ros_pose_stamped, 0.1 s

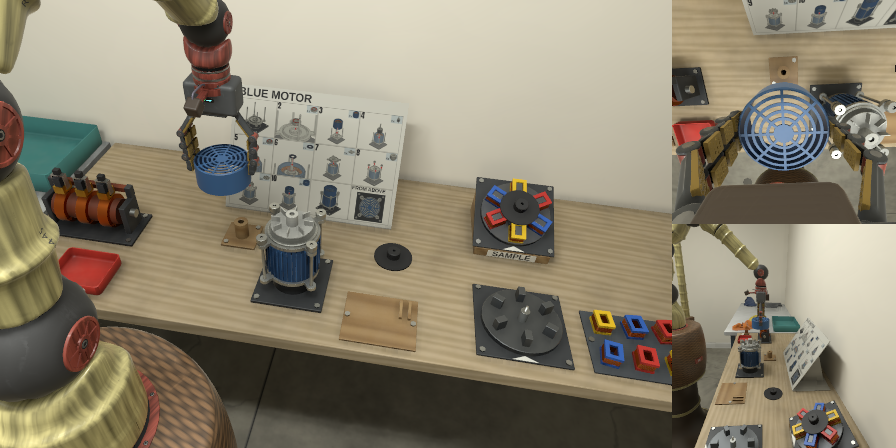R 518 186 1049, 0 1 -100, 36 -93 -1, 105. Base. Camera -72 -399 1614, 66 36 -66, 51 -86 4
pose: {position: {x: 0.5178, y: 0.1860, z: 1.0488}, orientation: {x: -0.983, y: -0.185, z: -0.001, w: 0.005}}
gripper: {position: 0.1051}
base: {forward: 0.0000, left: 0.0000, turn_left: 0.000}

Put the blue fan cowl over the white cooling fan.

pose: {position: {x: 0.5196, y: 0.1280, z: 1.0482}, orientation: {x: -0.983, y: -0.185, z: -0.001, w: -0.001}}
gripper: {position: 0.0949}
base: {forward: 0.0000, left: -0.0001, turn_left: 0.000}
